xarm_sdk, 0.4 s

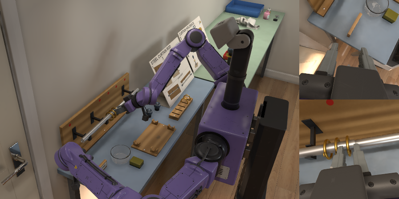R 568 -78 162, 76 -6 -64, -8 -100 0, 20. L 512 319 174, 16 -59 -79, -96 -27 0, 45. Base. Camera -23 1049 1073, 30 -78 -55, -92 -38 4
right.set_servo_cartesian([567.7, -78.2, 161.5, -180.0, -50.0, -4.7])
right.set_gripper_position(178)
left.set_servo_cartesian([512.4, 318.6, 174.4, -180.0, -37.6, -74.4])
left.set_gripper_position(406)
base.move(0.0, 0.0, 0.0)

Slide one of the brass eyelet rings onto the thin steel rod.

right.set_servo_cartesian([569.1, -76.2, 161.5, -179.9, -50.1, -4.8])
right.set_gripper_position(0)
left.set_servo_cartesian([512.2, 318.5, 174.5, -180.0, -37.6, -74.4])
